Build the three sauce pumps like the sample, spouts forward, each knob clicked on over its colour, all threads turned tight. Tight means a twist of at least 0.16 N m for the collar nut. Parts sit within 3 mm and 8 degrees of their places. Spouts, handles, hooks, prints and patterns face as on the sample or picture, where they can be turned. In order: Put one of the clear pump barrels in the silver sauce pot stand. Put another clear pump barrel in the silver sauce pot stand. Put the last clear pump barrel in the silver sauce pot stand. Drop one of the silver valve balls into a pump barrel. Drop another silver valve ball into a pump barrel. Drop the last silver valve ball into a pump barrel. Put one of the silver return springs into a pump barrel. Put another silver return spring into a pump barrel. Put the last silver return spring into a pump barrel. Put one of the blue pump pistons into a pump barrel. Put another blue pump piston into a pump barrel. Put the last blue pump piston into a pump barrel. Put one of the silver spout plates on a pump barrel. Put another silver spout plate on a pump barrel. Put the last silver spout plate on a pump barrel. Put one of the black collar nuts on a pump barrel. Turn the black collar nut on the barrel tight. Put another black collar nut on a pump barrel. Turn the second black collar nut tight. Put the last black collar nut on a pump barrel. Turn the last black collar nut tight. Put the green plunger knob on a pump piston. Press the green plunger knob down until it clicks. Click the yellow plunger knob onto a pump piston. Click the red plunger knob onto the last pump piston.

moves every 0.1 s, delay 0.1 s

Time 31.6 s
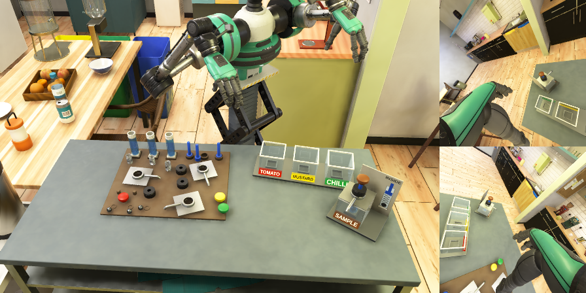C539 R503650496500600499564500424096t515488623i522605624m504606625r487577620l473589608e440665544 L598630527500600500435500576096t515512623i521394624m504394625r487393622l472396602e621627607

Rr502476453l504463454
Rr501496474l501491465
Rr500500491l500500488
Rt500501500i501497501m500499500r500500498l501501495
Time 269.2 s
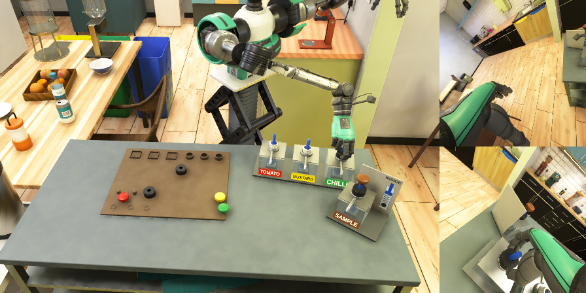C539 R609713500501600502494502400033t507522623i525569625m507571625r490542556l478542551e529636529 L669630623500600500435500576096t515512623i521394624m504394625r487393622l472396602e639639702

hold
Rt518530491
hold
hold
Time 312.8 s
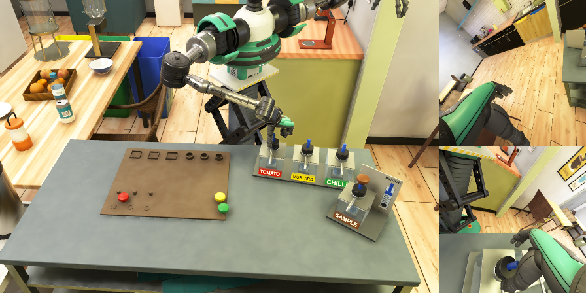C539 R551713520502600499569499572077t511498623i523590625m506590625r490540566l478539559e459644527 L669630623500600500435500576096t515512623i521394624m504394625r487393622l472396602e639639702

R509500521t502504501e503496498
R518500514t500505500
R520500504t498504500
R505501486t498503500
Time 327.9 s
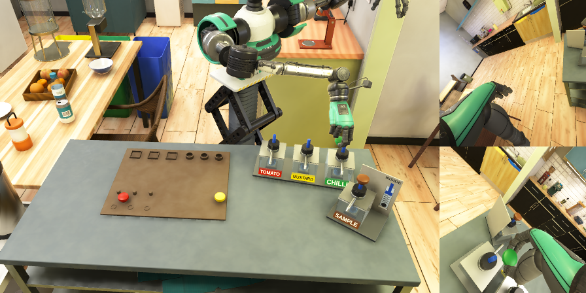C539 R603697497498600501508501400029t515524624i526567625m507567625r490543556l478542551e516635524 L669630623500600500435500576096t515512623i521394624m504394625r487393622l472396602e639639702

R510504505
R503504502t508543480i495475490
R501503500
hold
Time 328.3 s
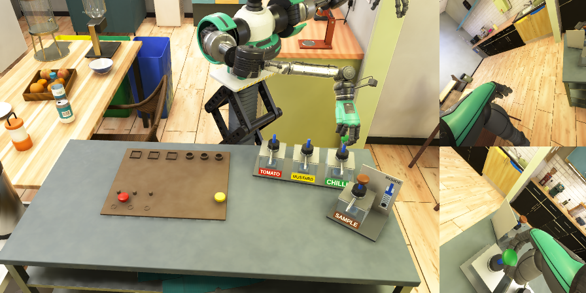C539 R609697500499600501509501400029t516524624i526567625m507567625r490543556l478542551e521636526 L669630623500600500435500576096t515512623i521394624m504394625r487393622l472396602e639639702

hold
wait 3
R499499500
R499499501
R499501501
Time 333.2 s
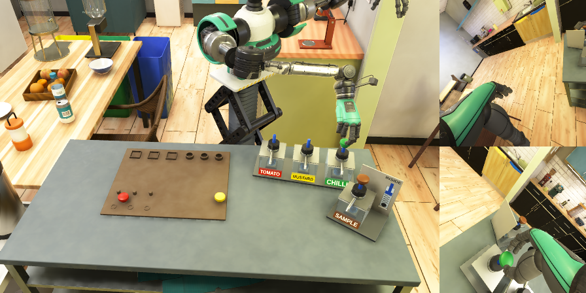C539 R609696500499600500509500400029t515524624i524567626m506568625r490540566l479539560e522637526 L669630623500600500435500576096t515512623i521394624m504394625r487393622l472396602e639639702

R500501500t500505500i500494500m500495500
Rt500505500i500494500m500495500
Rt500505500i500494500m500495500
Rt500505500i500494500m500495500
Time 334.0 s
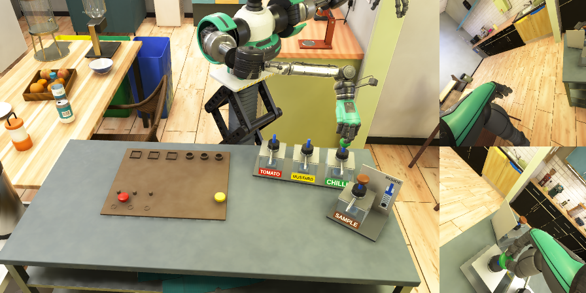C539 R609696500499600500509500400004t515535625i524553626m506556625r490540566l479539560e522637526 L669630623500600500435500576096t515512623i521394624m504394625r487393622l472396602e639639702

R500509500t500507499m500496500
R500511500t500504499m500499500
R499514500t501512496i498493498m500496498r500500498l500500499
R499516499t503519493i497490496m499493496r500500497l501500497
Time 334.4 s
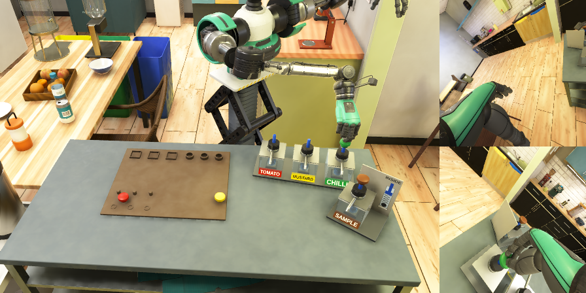C539 R609697500500600500509500400000t514538625i525553626m506551625r490540566l479539560e522638526 L669630624500600499435501576096t515512623i521394624m504394625r487393622l472396602e639639702

R499518499t503523491i496488495m499492495r500500497
R498519499r500500497l501501497
R498522499r500500497l501501497
R498524499r500500497e501506500
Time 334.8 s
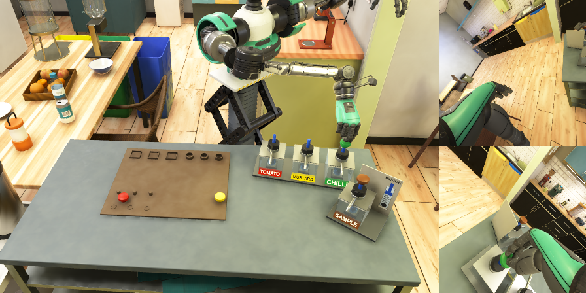C539 R610697501501600499509499400000t514540624i525553626m506547623r490540563l479539557e522638525 L669630624500600499435501576096t515512623i521394624m504394625r487393622l472396602e639639702

R501502497500500500500
Rr500501497l500500498
R502502496l500500498
Rt502517493r500501497l500500498
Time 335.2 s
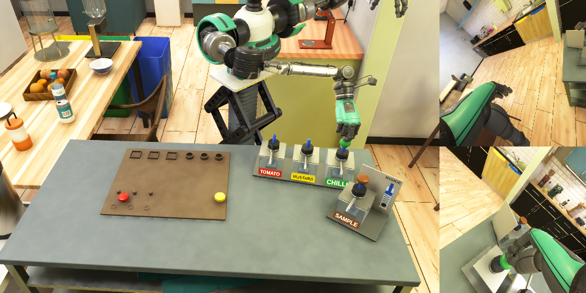C539 R610697500502600499509499400000t515544623i523549625m506549623r490540560l479540554e521638525 L669630624500600499435500576096t515512623i521394624m504394625r487393622l472396602e639640702

Rl500501498
Rr499501498
hold
Rl500501500
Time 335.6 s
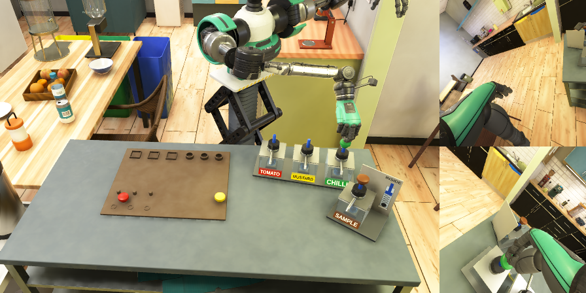C539 R610697500502600499509499400000t515544623i523549625m506549624r490541557l479541551e522638525 L669630624500600499435501576096t515512623i521394624m504394625r487393622l472396602e639640702

R500501499t502511495i499496498m500498498r500501501
R499500500t501492500i502512502m501514502r500498502l500499501
R499497500t500471501i501529501m501527502r500499505l501498505
R500494500t500466502i500532501m500530502r500499508l501498507
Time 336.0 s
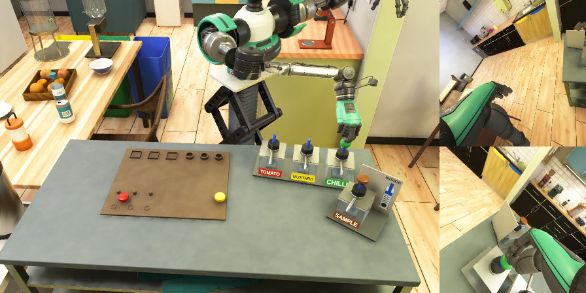C539 R610697500501600499509499400000t515543623i524551625m506552624r490541557l478541551e522638525 L669630623500600500435500576096t515512623i521394624m504394625r487393622l472396602e639640702

R498493498i499523499m500522500r500500507l500499506
R494493497i499511499
R483498493r500500502l500500502
R470505488i500501500
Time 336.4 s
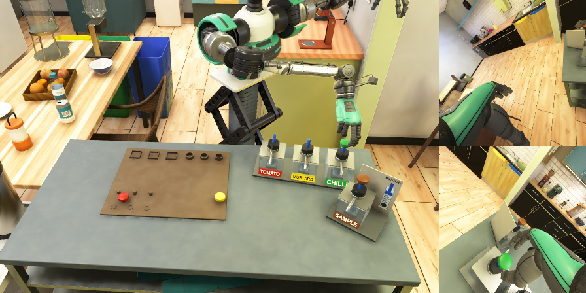C539 R609695499501600499509499400058t515511625i524583626m506583625r490540565l478539559e520637525 L669630623500600500435500576096t515512623i521394624m504394625r487393622l472396602e639640702

R457513482501500500500
R449517480501500501500
R445518479e449505491
R444518480e448504495 Le499499501
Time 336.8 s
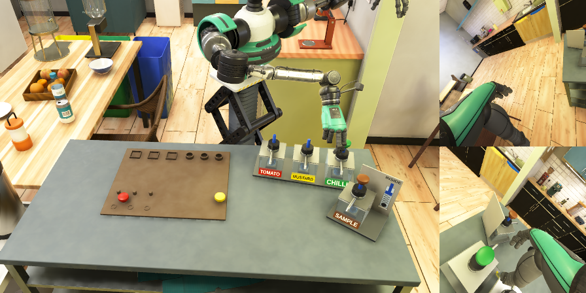C539 R594699493501600499509499400060t515509625i524584626m506584625r490540566l478539560e506639520 L669630623500600499435500576096t515512623i521394624m504394625r487393622l472396602e639640702

R444518481e447504499
R444516483
R443520484501499501500
R443520484
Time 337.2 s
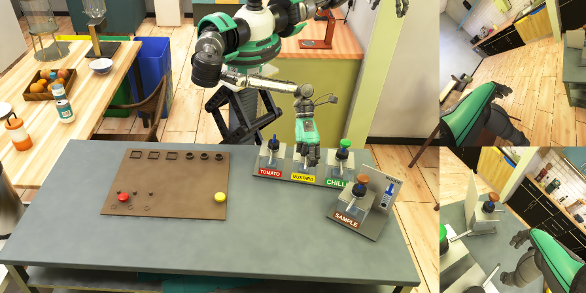C539 R571706485501600499509499400060t515509625i524584626m506584625r490540566l478539560e484640520 L669630623500600500435500576096t515512623i521394624m504394625r487393622l472396602e639639702

R444519484
R443518486
R443518488 L500500500
R442518489500500501500
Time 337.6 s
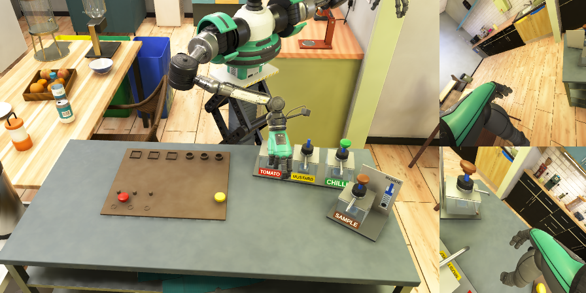C539 R548714478500600500510500401060t515509625i524584626m507584625r490540566l478539560e464645525 L669630623500600500435500576096t515512623i521394624m504394625r487393622l472396602e639639702

R442518489
R442519490501500501500
R443519491
R442519492
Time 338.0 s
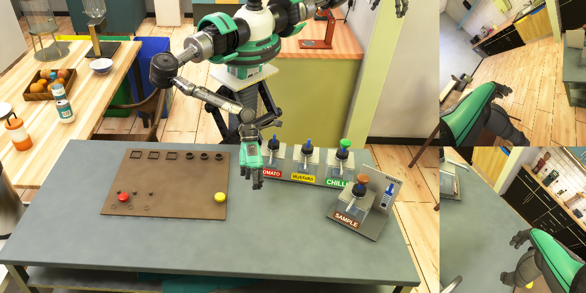C539 R524721474499600500510500401060t515509625i524584626m507584625r490540566l478539560e448648534 L669630623500600500435500576096t515512623i521394624m504394625r487393622l472396602e639639702

R445518493
R451516495e479504524
R465514497e487504516
R480512498e494503508
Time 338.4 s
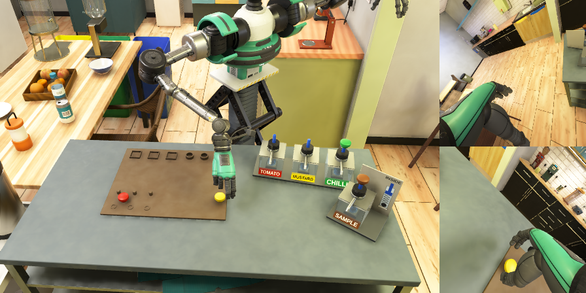C539 R502729471499600500511501401060t515509625i524584626m507584625r490540566l478539560e437649544 L669630623500600500435500576096t515512623i521394624m504394625r487393622l472396602e639639702

R493508499e499501502
R497505500
hold
R499501500
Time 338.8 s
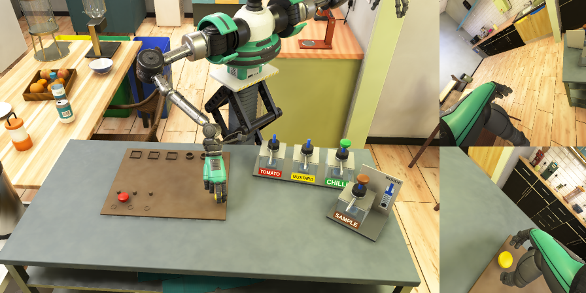C539 R497733470499600500511500401060t515509625i524584626m507584625r490540566l478539560e435650546 L669630623500600500435500576096t515512623i521394624m504394625r487393622l472396602e639639702

R500500500
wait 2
R500501500t500499500
R501504500t500504500i500495500m500495500
R501508500
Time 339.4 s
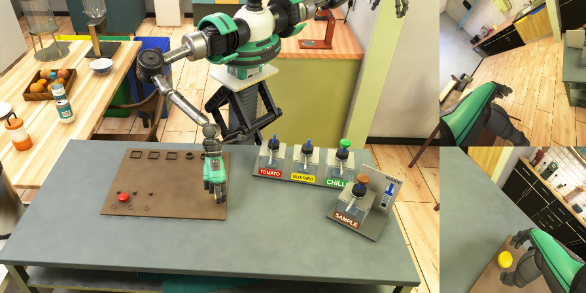C539 R497733470499600500510500401060t515509625i524584626m507584625r490540566l478539560e435650546 L669630623500600500435500576096t515512623i521394624m504394625r487393622l472396602e639639702

R501511500i500495500m500495500
R500511500t500503500i500495500m500495500
R501508500t500503500i500495500m500495500
R500505500t500504500i500494500m500495500
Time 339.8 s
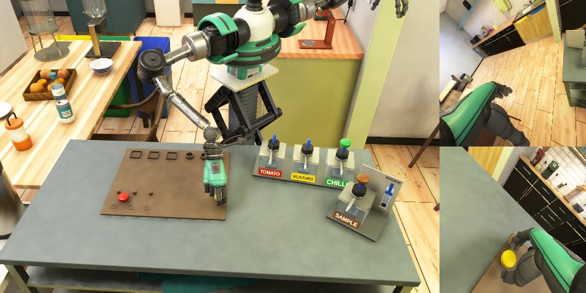C539 R497737470499600500510500401050t515513625i524578626m506578625r490540566l478539560e437650545 L669630623500600500435500576096t515512623i521394624m504394625r487393622l472396602e639639702

Rt500504500i500494500m500495500
Rt500505500i500494500m500495500
Rt500505500i500494500m500495500
Rt500506500i500494500m500495500
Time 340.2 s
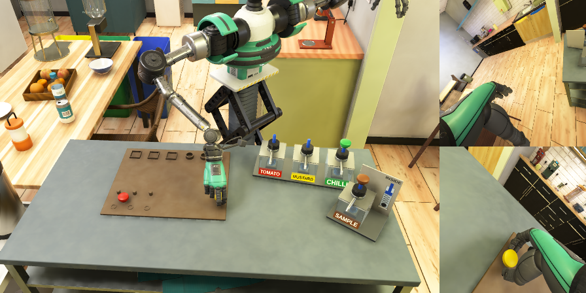C539 R497738470499600500510500401038t515518625i524571626m506571625r490540566l478539560e437650544 L669630623500600500435500576096t515512623i521394624m504394625r487393622l472396602e639639702

Rt500506500i500494500m500495500
Rt500503499i500498499m500499500
Rt501520495i498491497m500493497r500500499l500500499
Rt504537487i497483494m499485493r500500497l501500497
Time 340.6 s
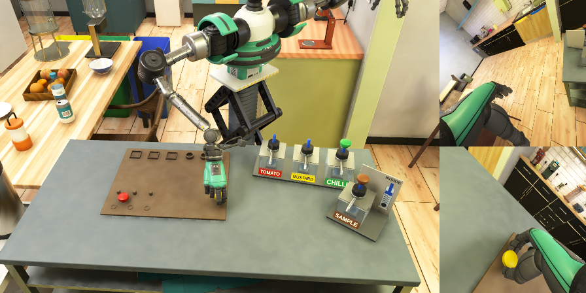C539 R497738470499600500510500401033t515520625i524567626m506568626r490540566l478539560e437650544 L669630623500600500435500576096t515512623i521394624m504394625r487393622l472396602e639639702

R500499500t506547479i497476491m499479490
R500492500t506545480i497476491r500500497l501501497
R502483500i496475491m499478490r500500497l501500497
R507469500l500500498
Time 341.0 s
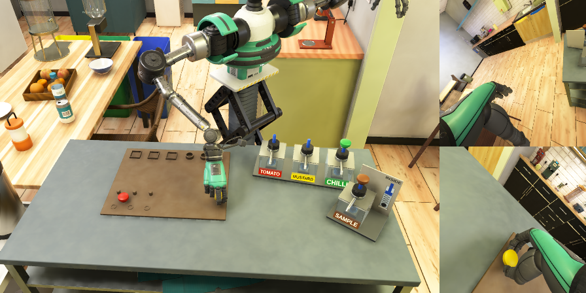C539 R497737470499600500511500401029t515523624i526566625m507568625r490540563l479539557e437650544 L669630623500600500435500576096t515512623i521394624m504394625r487393622l472396602e639639702

R515459500r500500497l500500498
R527454501
R537457502r500501497l500501498
R547463504
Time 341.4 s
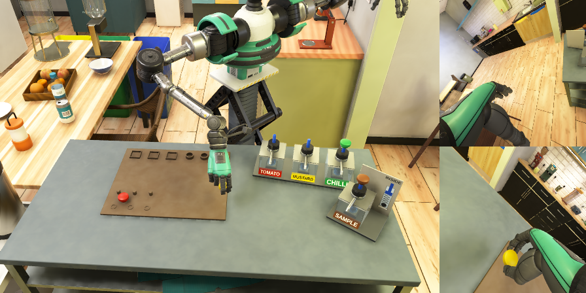C539 R503723470499600500510500401029t515523624i525566626m506567625r490540560l479540554e436649546 L669630623500600500435500576096t515512623i521394624m504394625r487393622l472396602e639639702

R552469507
R554474510r500501498l500501498
R555478513
R555482516e535488473
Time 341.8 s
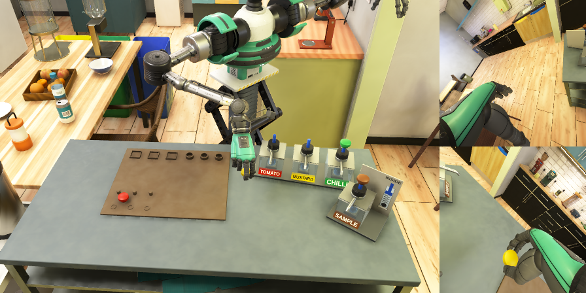C539 R523709473499600500510500401029t515523624i525566626m506567625r490541557l478541552e445647536 L669630623500600500435500576096t515512623i521394624m504394625r487393622l472396602e639639702

R555485520r499501499e540487475
R554486523e540487478
R553488527
R551488530
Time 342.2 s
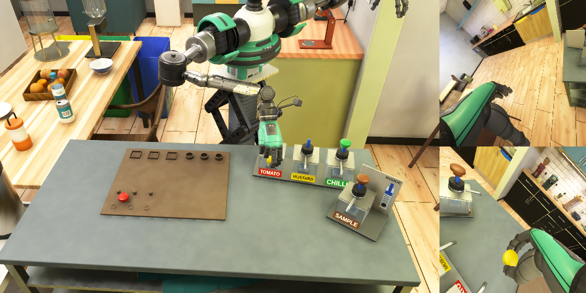C539 R545703481499600500510500401029t515523624i525566626m506567625r490542556l478541551e460642527 L669630623500600500435500576096t515512623i521394624m504394625r487393622l472396602e639639702

R549488533
R547489535e545490489
R545489537e545489492
R538490534e540491496
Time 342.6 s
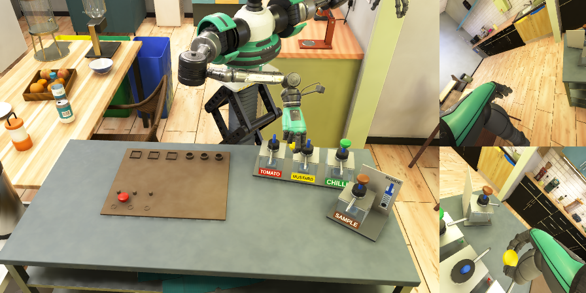C539 R565698494499600500510500401028t515523624i525566626m506567625r490542556l478541551e478639521 L669630623500600500435500576096t515512623i521394624m504394625r487393622l472396602e639639702

R529494529e532495498
R518499518
R508504509
R502505503
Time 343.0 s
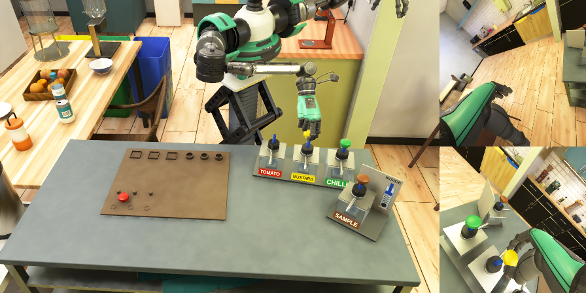C539 R578695506499600500510500401028t515523624i525566626m506567625r490542556l478541551e491636520 L669630623500600500435500576096t515512623i521394624m504394625r487393622l472396602e639639702

R501503501
hold
hold
Rt507544480i495475490r500501500
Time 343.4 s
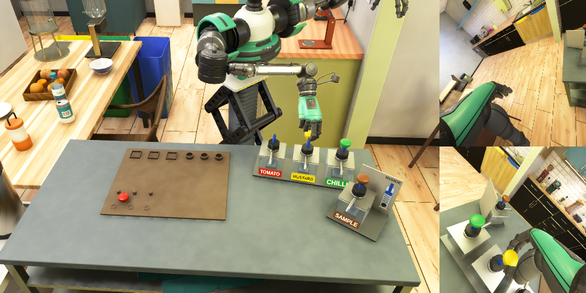C539 R579697507499600500510501401028t515523624i525566626m506567625r490542556l478541551e492637519 L669630623500600500435500576096t515512623i521394624m504394625r487393622l472396602e639639702

hold
R499500500
hold
hold
